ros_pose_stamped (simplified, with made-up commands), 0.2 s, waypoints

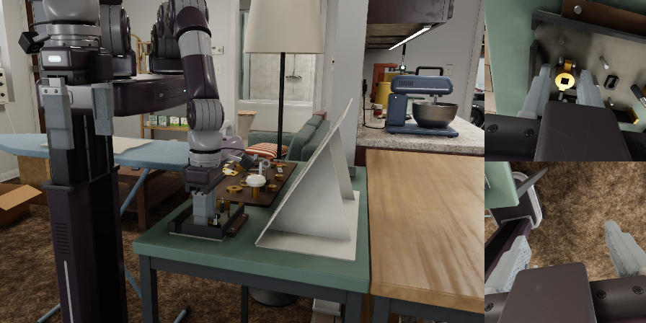R 189 -478 248, 1 1 -100, 0 -100 -1, 94. L 301 -245 27, -2 0 -100, 7 100 0, 34. Base. Camera 532 -983 352, -19 95 -25, 98 20 1
right_pose: {position: {x: 0.1895, y: -0.4779, z: 0.2479}, orientation: {x: -1.000, y: -0.001, z: -0.003, w: 0.006}}
right_gripper: {position: 0.0940}
left_pose: {position: {x: 0.3013, y: -0.2448, z: 0.0270}, orientation: {x: -0.034, y: -0.999, z: -0.001, w: 0.009}}
left_gripper: {position: 0.0339}
base: {forward: 0.0000, left: 0.0000, turn_left: 0.000}

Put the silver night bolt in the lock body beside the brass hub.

right_pose: {position: {x: 0.1892, y: -0.4777, z: 0.2480}, orientation: {x: -1.000, y: -0.001, z: -0.003, w: 0.006}}
left_pose: {position: {x: 0.3010, y: -0.2440, z: 0.0346}, orientation: {x: -0.034, y: -0.999, z: -0.001, w: 0.009}}
base: {forward: 0.0001, left: -0.0001, turn_left: 0.000}
